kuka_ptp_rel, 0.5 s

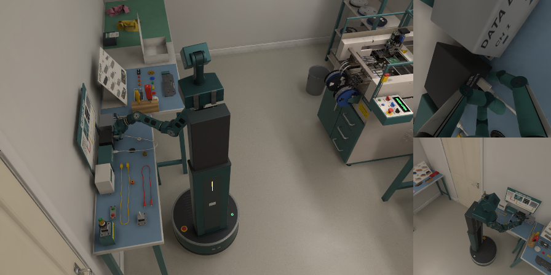R joints -48 24 72 55 -41 122, 398 506 902, 8 54 -84, -12 -83 -55, 33, tips 0 30 107, 19 11 153, -19 11 152. Torso joints 725. Base. Camera -1234 347 2606, 63 -19 -75, -30 -95 -1

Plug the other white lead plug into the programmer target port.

PTP_REL {A1 1.66, A2 -3.52, A3 6.62, A4 -1.49, A5 -3.17, A6 2.32}
GRIP(32.6)
